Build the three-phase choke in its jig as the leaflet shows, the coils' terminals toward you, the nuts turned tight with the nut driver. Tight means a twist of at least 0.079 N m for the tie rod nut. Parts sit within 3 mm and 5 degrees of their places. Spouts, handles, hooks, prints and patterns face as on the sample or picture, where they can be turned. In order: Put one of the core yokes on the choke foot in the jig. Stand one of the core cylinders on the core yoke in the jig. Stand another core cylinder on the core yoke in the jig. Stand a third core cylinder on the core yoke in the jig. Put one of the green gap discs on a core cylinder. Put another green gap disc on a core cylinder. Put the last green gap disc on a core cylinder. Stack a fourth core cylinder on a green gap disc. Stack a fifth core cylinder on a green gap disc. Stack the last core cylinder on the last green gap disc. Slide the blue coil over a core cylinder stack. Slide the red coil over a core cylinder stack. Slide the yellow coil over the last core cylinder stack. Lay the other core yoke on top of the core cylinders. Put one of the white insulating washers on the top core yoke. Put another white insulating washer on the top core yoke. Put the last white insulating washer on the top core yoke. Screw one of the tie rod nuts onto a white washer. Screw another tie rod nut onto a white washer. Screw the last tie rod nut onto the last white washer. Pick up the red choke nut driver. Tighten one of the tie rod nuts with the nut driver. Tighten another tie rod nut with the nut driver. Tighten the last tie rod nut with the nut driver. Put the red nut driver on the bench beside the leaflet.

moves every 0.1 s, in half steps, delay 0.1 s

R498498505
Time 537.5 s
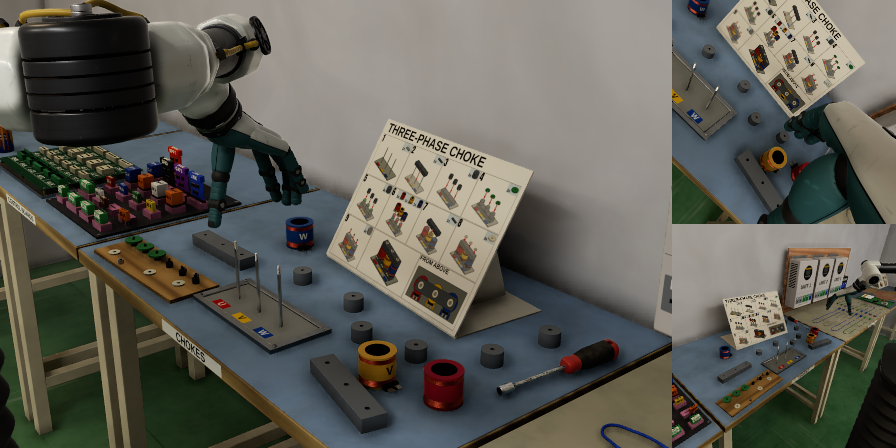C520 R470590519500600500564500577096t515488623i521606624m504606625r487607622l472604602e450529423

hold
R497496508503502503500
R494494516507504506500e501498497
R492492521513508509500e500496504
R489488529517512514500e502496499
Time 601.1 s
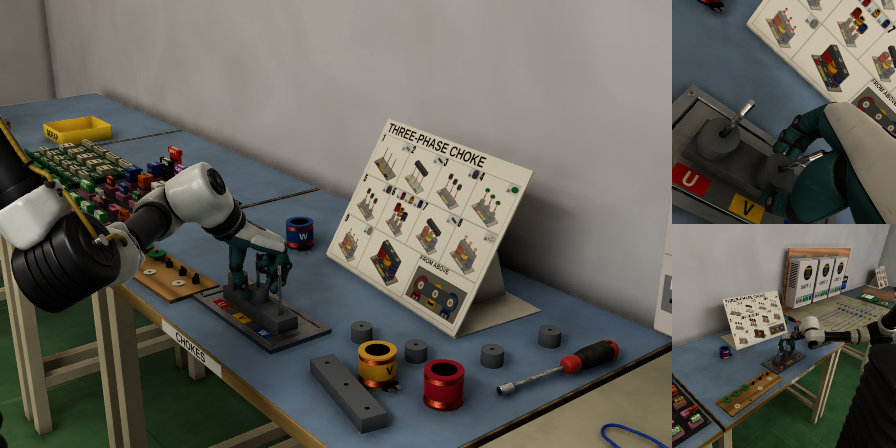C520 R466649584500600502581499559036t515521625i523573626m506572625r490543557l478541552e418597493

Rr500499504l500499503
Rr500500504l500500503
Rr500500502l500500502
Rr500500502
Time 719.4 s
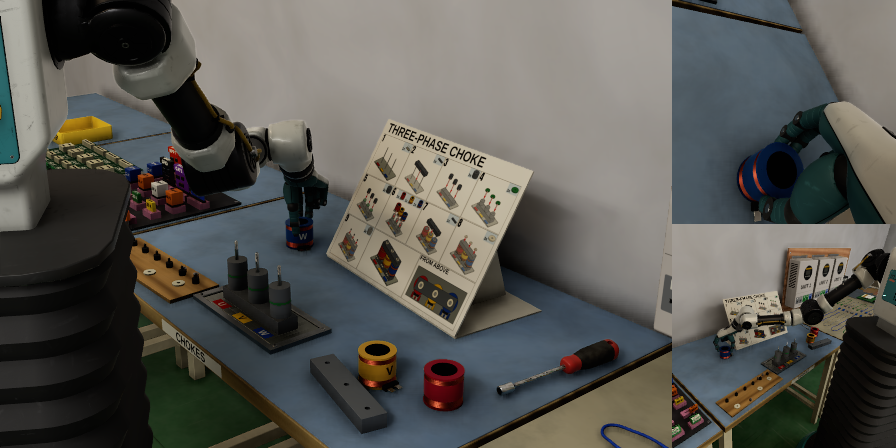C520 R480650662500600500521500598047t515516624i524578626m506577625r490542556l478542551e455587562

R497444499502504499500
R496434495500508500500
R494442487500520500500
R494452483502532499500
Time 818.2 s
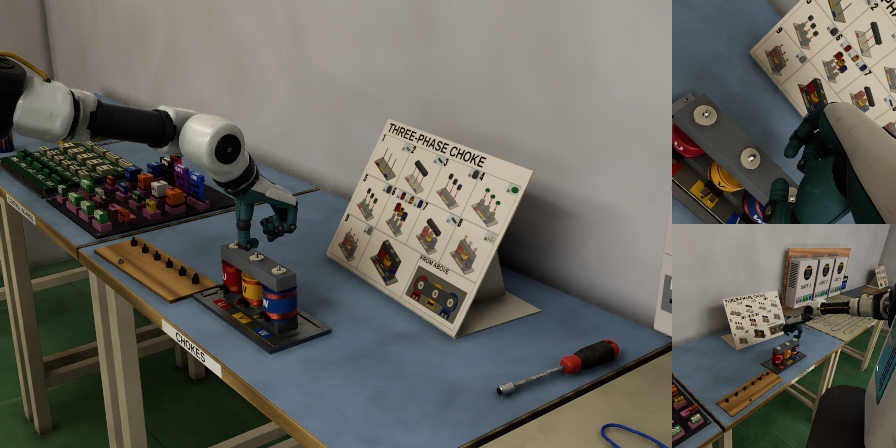C520 R467629581500600499567500574011t517528606i518564607m506544573r490540565l479539559e387553524

R429516581503508501500t500500501i500499500m500500501r500500501l500500501
R436522573502508499500t500502499i500496499m500500499r500500499l500500499
R443524563500508500500t500503499i501495499m500500497r500500497l501500497
R446530560500506500500t500500501i500501501m500500501r500500501l500500501
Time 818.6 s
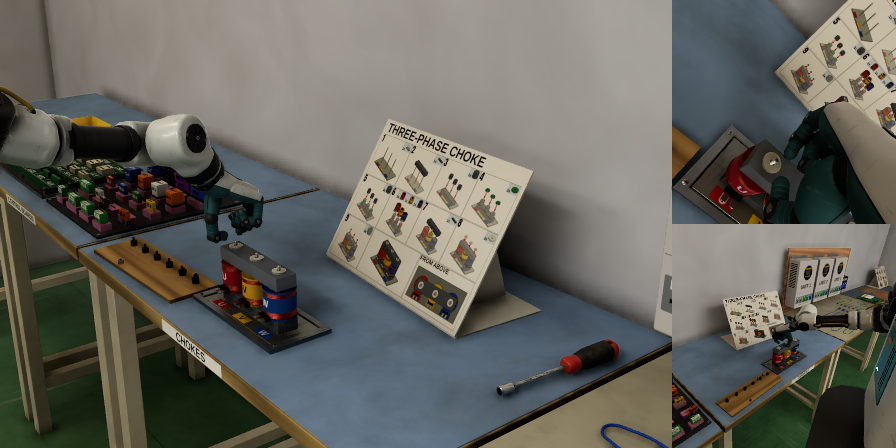C520 R454633597500600500571500571008t517530605i518563607m506544573r490540565l479539558e382562523

R448534559500506500500t500499501l500500502
R450540558500506500500r500500502l500500502
R452544555500506500500
R453552552500506500500
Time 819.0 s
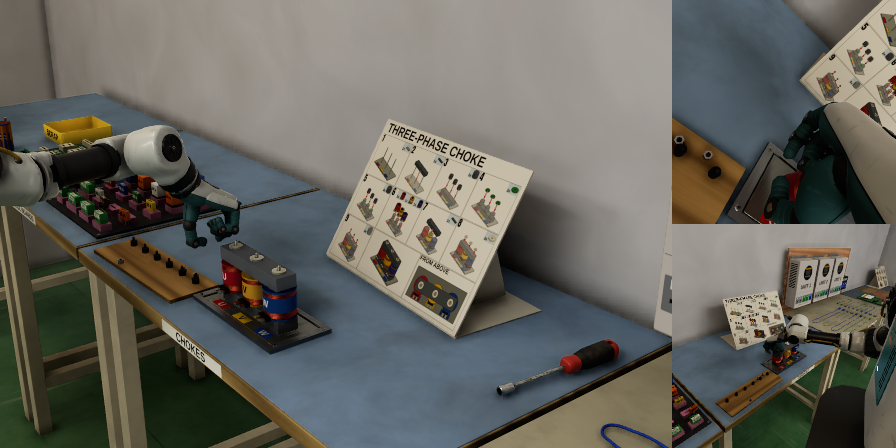C520 R443640609500600500574500567009t517530606i518564608m506544574r490540566l479539559e373582531

R458554548499506498500
R466546537499506498500
R478534523
R488518512500502500500
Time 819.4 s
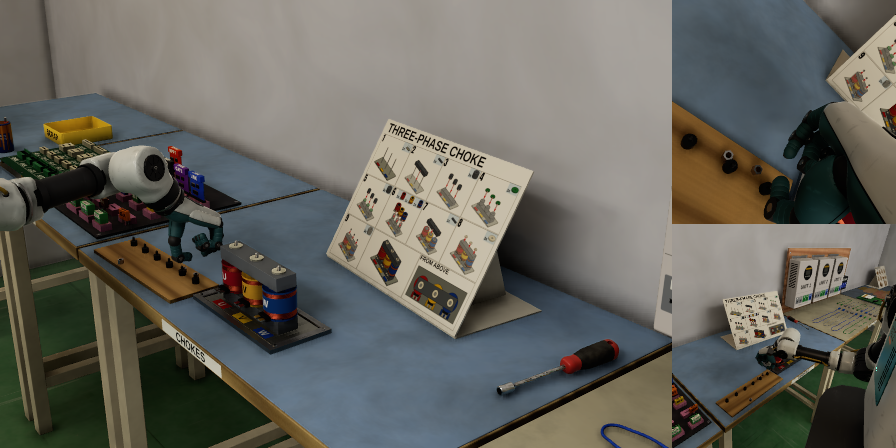C520 R435652618500600500577500564009t517530606i518564608m506544574r490540566l479539559e360597545

hold
hold
hold
hold
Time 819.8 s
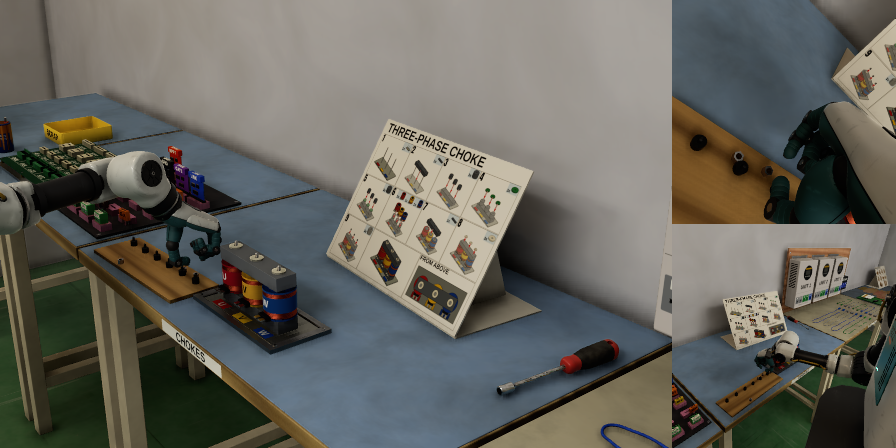C520 R435653618500600500577500564009t517530606i518564608m506544574r490540566l479539559e359598546

hold
R500498500
R502498499
hold
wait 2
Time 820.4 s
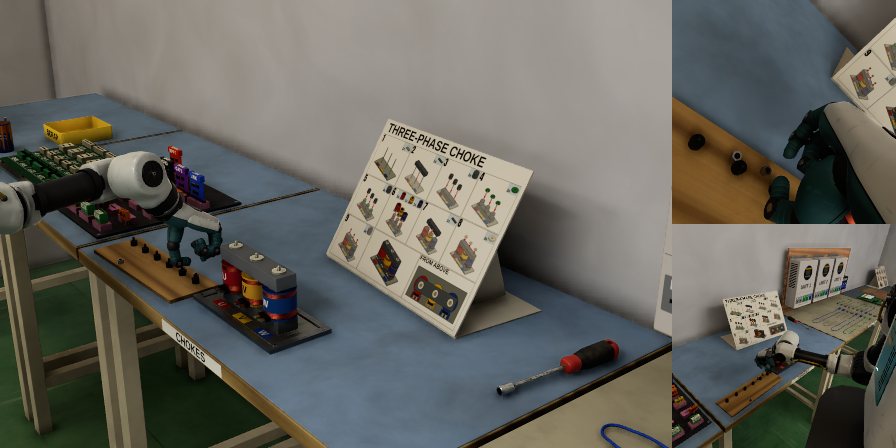C520 R435653618500600500577500564009t517530606i518564608m506544574r490540566l479539559e360597546

R497498503500512500500
R497500503500526500500
R497502503500534500500
R497502503500536500500
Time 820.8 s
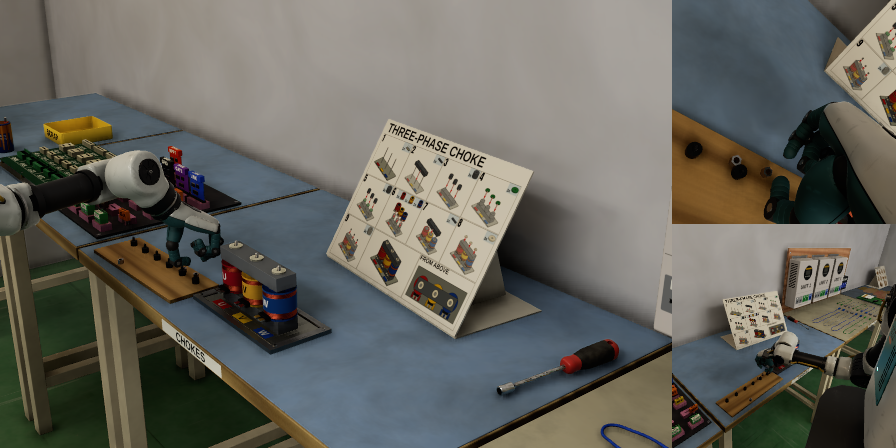C520 R435653618500600500584500554009t517530606i518564608m506544574r490540566l479539559e358599548

R497508503500536500500
R497512503499532498500
R497522503499520498500
R498528501
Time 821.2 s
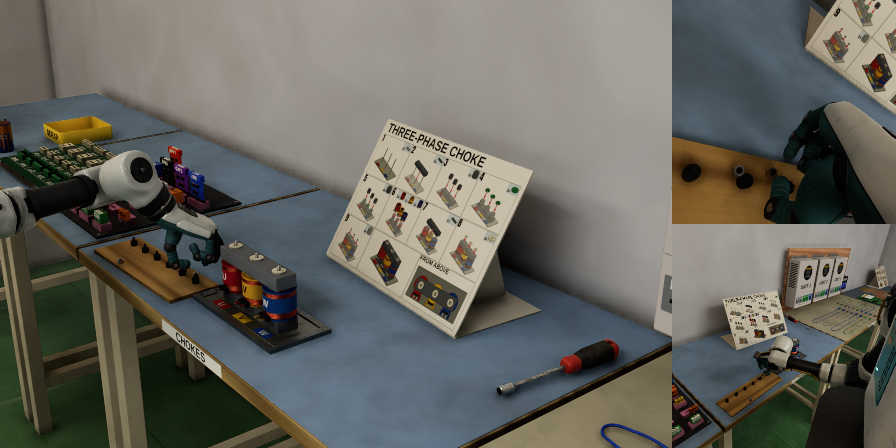C520 R435656619500600500595500533009t517530606i518564608m506544574r490540566l479539559e354602554

R500524500
R498514501500500500500
R498504501
hold
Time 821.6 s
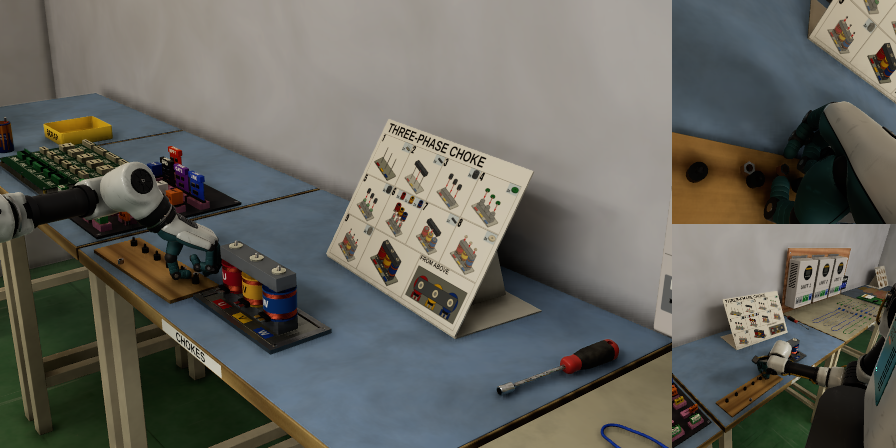C520 R435661619500600500595500531009t517530606i518564608m506544574r490540566l479539559e353603557

hold
R498498501t500505500i500495500
hold
Ri500495500
Ri500495500
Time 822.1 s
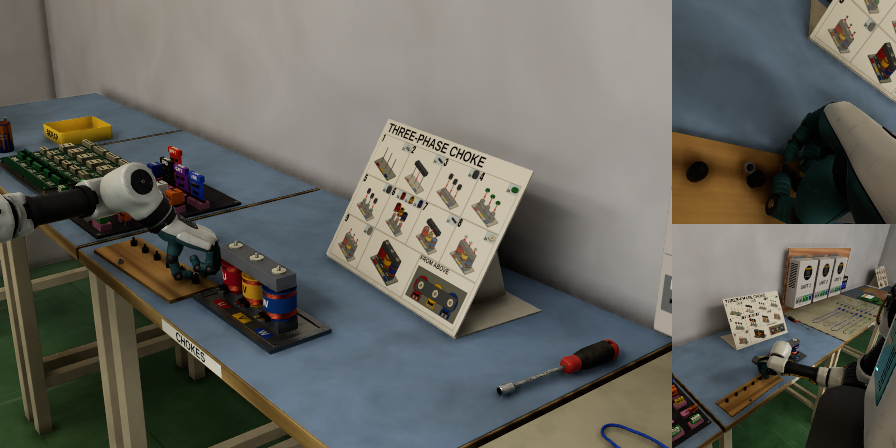C520 R435661619500600500595500531003t517534606i518560608m506544574r490540566l479539559e353603557

Rt500501500i501495500
Rt500502500i501495500
Rt500499500i500499500
Rt501501498i500498498m500500498r500500498l500500499
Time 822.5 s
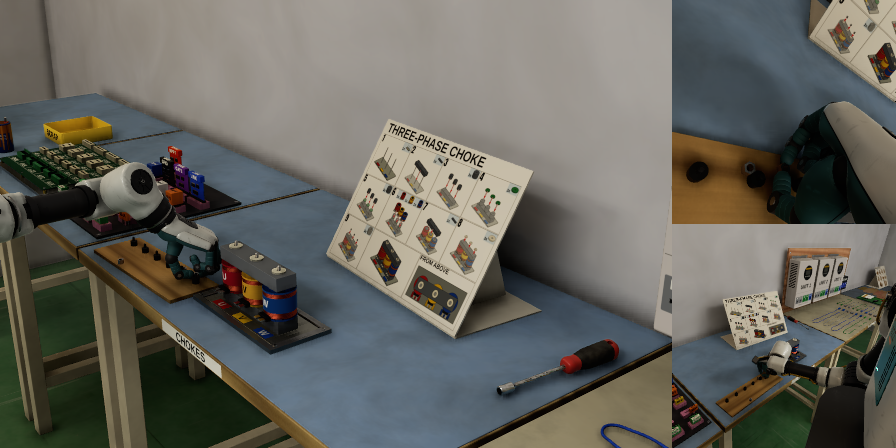C520 R435661619500600500595500531000t517535607i519556608m506544574r490540566l479539559e353603557

Rt501502498m500500497r500500497l501500497
Rt501505498i501497498m500500497
Rt500504499m500500497r500500497l501500497
Rt500503499i500497499m500500497r500500497
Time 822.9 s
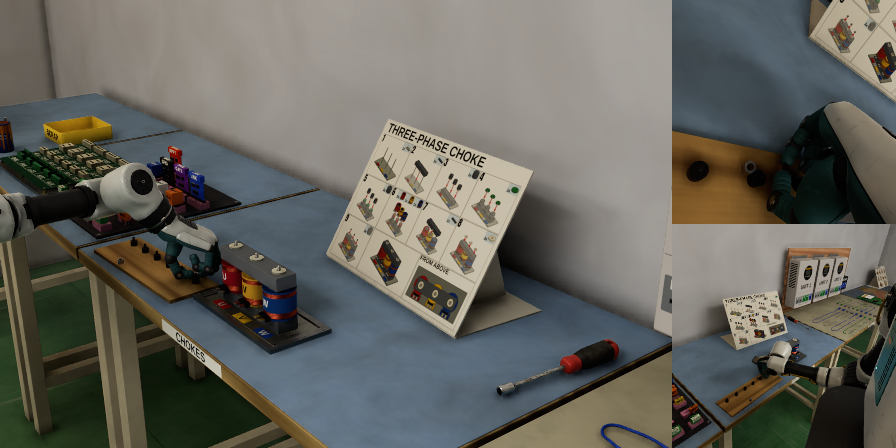C520 R435661619500600500595500531000t518535605i519556607m506544571r490540563l479539557e353603557

Rm500500497r500500497l500500498
Rm500500497r500500497l500501498
hold
Rt500503499m500500497r499501498l500501498
hold
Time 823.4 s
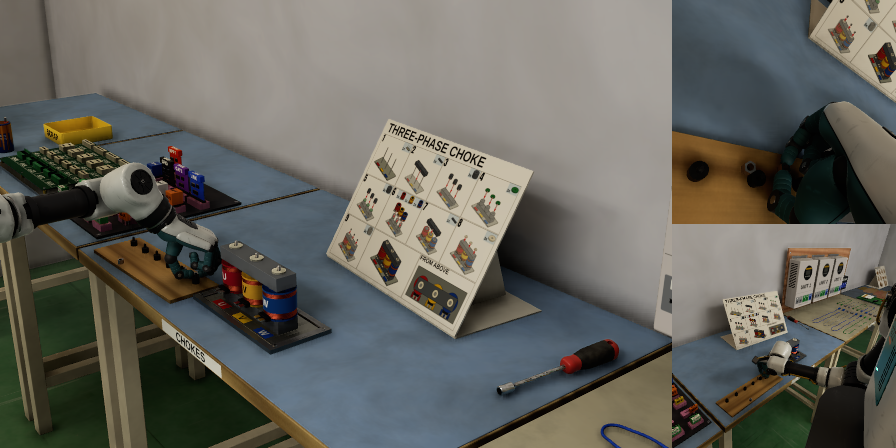C520 R435661619500600500595500531000t518535606i519556607m506544567r491540559l479540553e353603557

R498494501
R498488501i501496499m500501499r500502499l500501499
R500478500
R500468500
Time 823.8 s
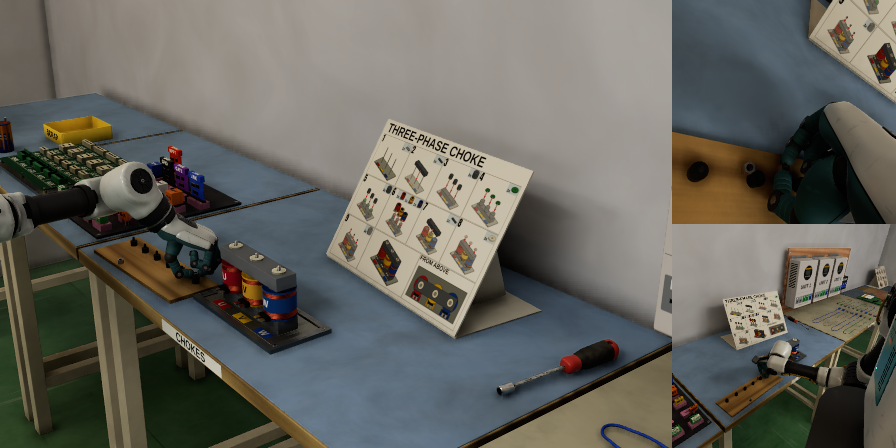C520 R435660619500600500595500531000t517535606i519556608m506544565r490541558l478541552e353603557

R498464501
R496468502
R498476501
hold
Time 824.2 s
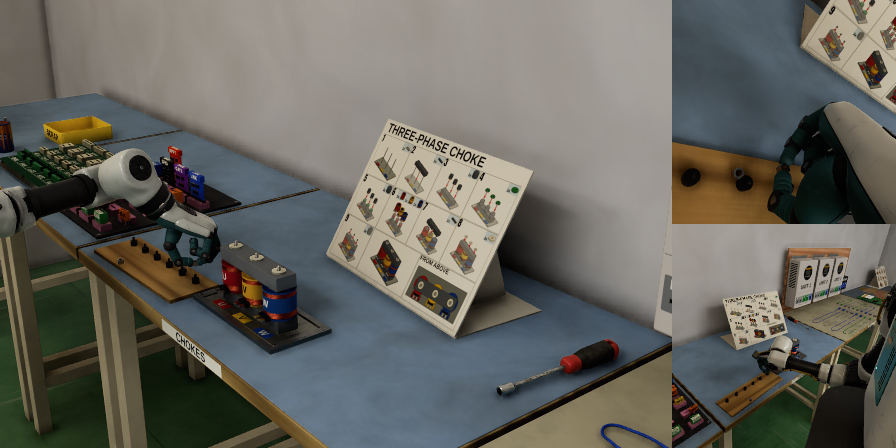C520 R435654619500600500595500531000t517535606i519555608m506545564r490542557l478541552e354602555

hold
hold
hold
R505480496500496500500
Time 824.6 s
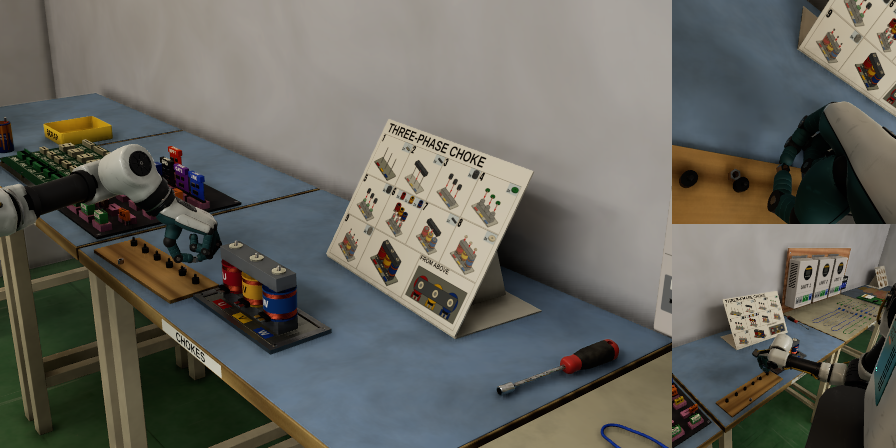C520 R435653619500600500595500531000t517535606i519555608m506545564r490542557l478541552e354602554

R512458488500492500500
R526436475500488500500
R540424462500484500500
R552418450500482500500
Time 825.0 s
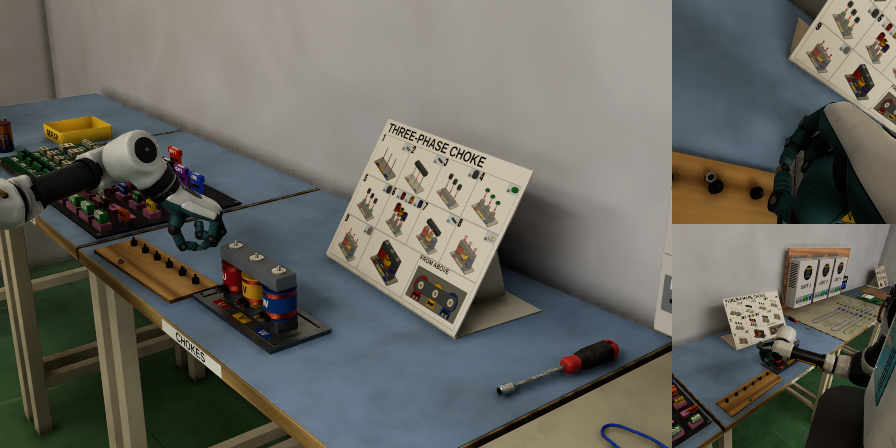C520 R441642614500600500592500539000t517535606i519555608m506545564r490542557l478541552e363595545

R558426445498480501500
R563442441498478501500
R563462441501476502500
R551484453502480499500
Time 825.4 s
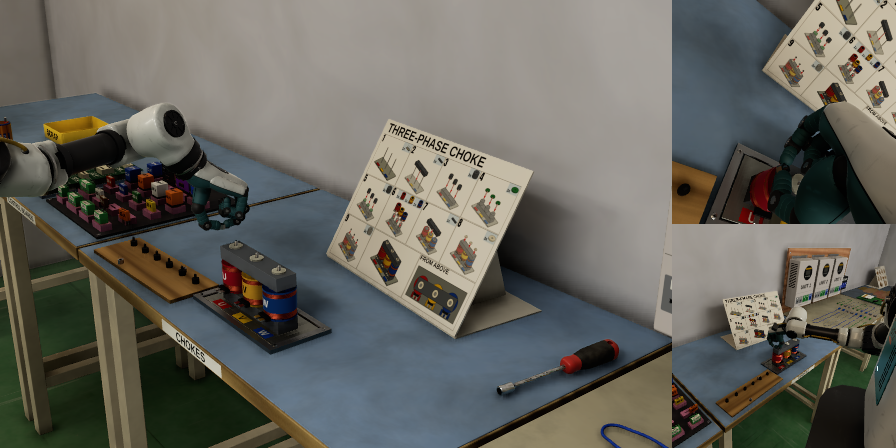C520 R452631603500600499586500551000t517535606i519555608m506545564r490542557l478541552e375580532

R532500470502486499500
R513506485500492500500
hold
hold
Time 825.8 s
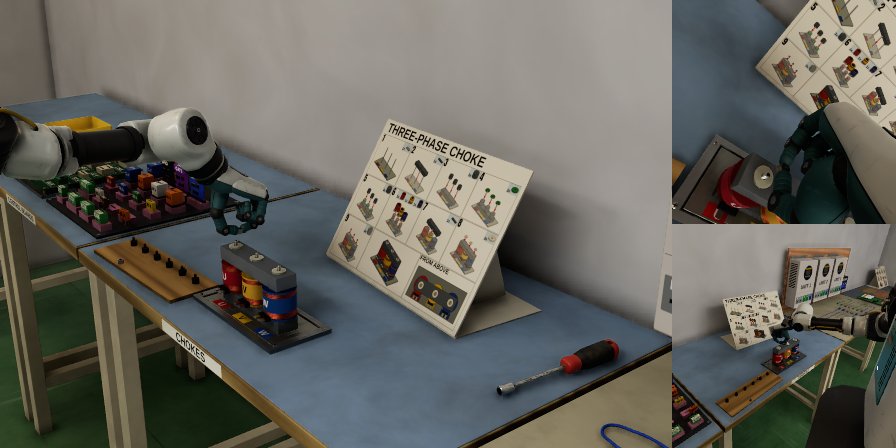C520 R459631597500600500581500559000t517535606i519555608m506545564r490542557l478541552e381570528

hold
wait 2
R496500502t501503499i500496498
hold
hold
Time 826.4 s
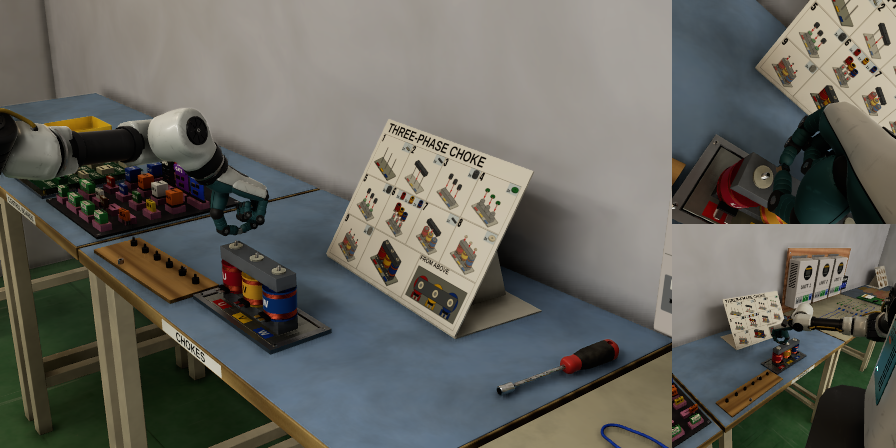C520 R458631597500600500581500559000t517535606i519555608m506545564r490542557l478541552e380570528

hold
R493504503
R488510503
R490512502
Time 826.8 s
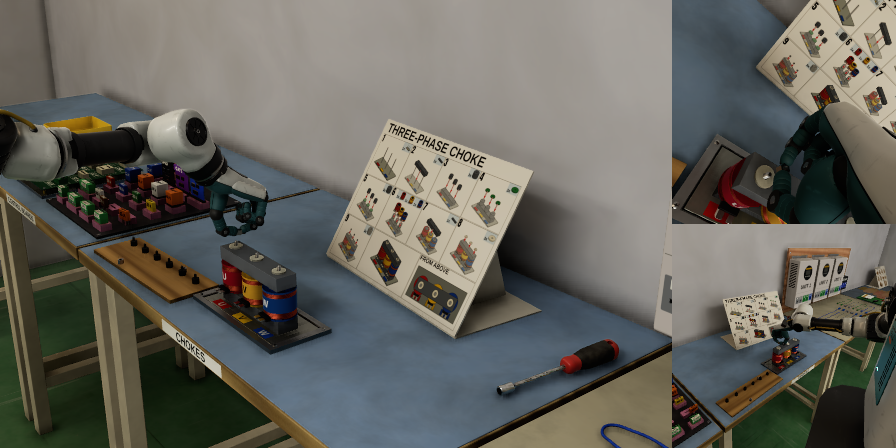C520 R458632597500600500581500559000t518535606i519555608m506545564r490542557l478541552e380571528

R494508501
R496506502
R498504501
R498504501
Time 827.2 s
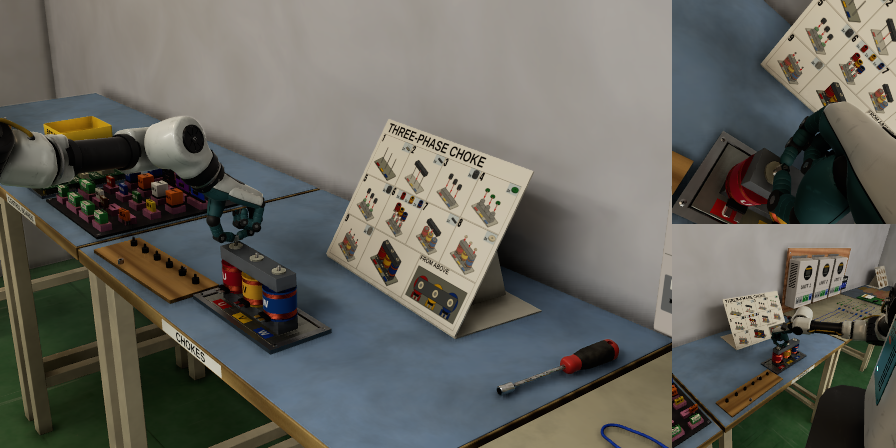C520 R457634598500600500581500559000t518535606i519555608m506545564r490542557l478541552e379573529

R498502501
R498500501
hold
hold
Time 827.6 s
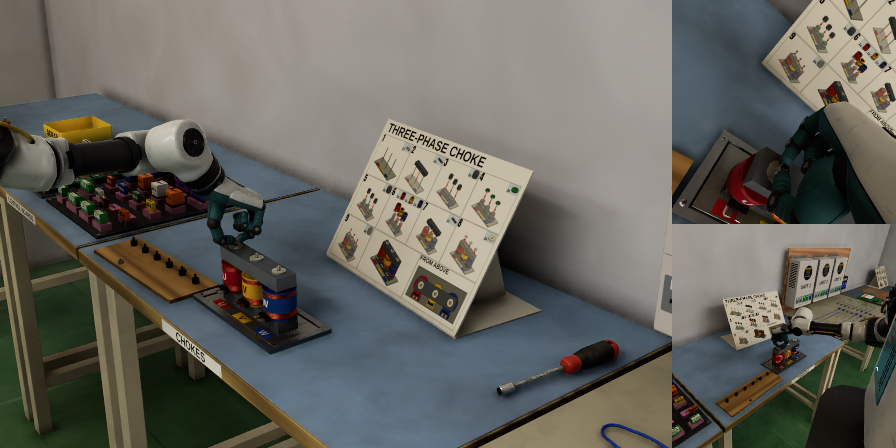C520 R457635598500600500581500559000t518535606i519555608m506545564r490542557l478541552e378574529

R498498501500534500500
R497498499500568500500
R496498500500588500500
R496498500498596501500
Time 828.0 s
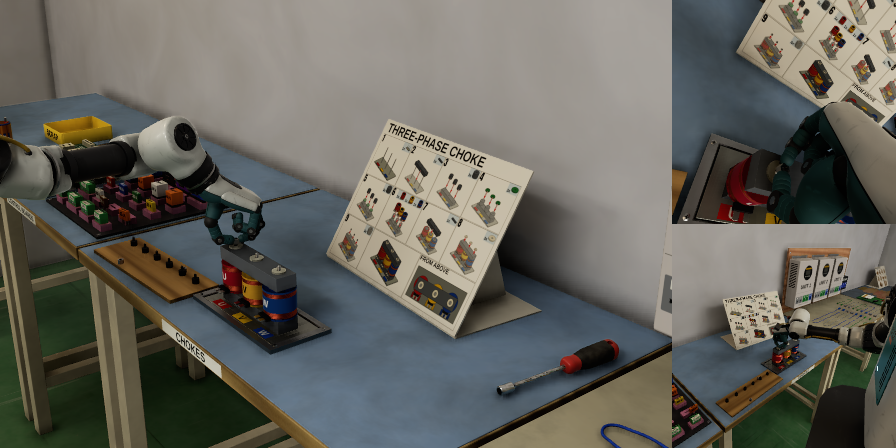C520 R457636597500600501595500532001t518534606i519555608m506545564r490542557l478541552e376579532

R496498500497604499500
R496498500497606499500
R496498500500604500500
R496498500500606500500
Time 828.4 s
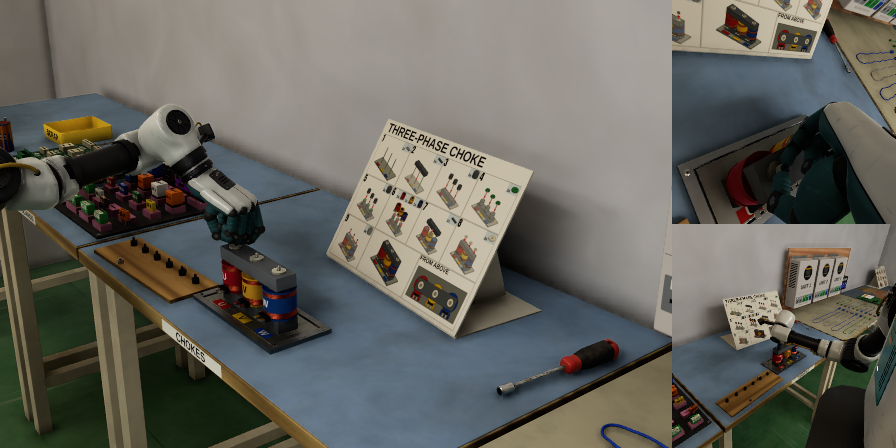C520 R456636597500600501588501452001t518534606i519555608m506545564r490542557l478541552e371593557

R496496500498606501500
R495496502498606501500
R495496502498598501500
R495496502498582501500
